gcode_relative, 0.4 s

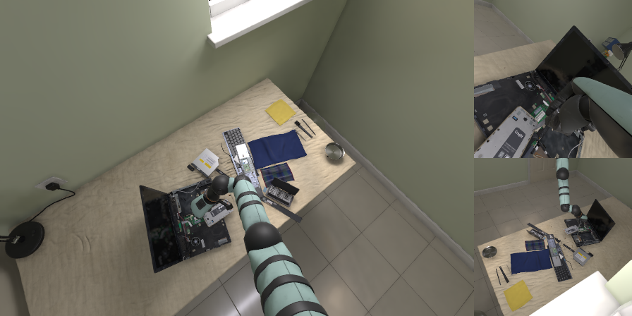R 415 33 879, 6 5 -100, -4 100 5, 0, tips 16 39 124, 21 53 126, 5 53 125, -12 43 55, -28 40 51. Base. Camera 246 -34 1777, 30 -22 -93, -59 -81 0

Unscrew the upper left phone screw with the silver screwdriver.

G91 G1 X0.0 Y0.0 Z3.7
